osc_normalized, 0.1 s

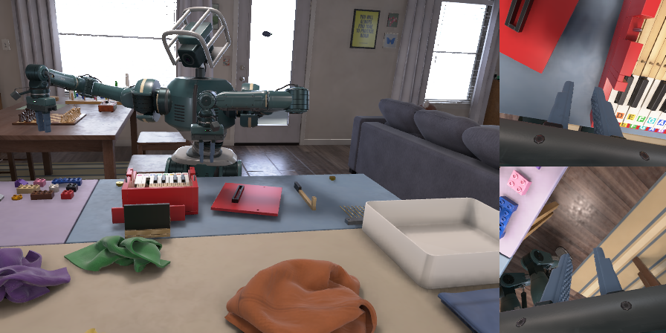R 217 -569 176, -1 1 -100, -43 -90 0, 28. L 334 75 124, 2 -1 -100, 22 -98 1, 24. Base. Camera 1622 260 507, -95 -2 -30, -4 100 4

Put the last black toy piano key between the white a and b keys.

[0.000, 0.000, 0.000, 0.000, 0.000, 0.000, 0.49, -0.025, 0.160, -0.018, 0.000, 0.000, 0.000, 0.56, 0.000, 0.000, 0.000]
